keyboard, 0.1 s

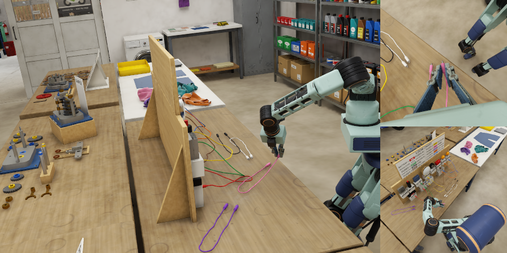R 323 766 1644, 23 82 52, 91 1 -42, 10. Base. Camera 855, -3 34 94, 100 10 0

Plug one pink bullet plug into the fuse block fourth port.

> a7 r9 w3 q4 x10
